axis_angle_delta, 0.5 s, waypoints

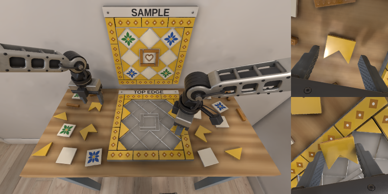R 353 -143 61, -1 0 -100, -88 47 0, 54. L 494 230 48, 0 0 -100, -9 -100 0, 68. Base. Head -1 49. Camera 118 -2 502, 66 -1 -75, -2 -100 0

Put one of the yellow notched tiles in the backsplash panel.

right position: 0.2 7.2 -1.2; rotation: 0.01 -0.01 -1.00 17.5; gripper: 4.4
left position: 0.0 0.0 0.0; rotation: -0.16 0.25 0.95 0.5
base: 0.0 0.0 0.0
head: 0.0 -0.1
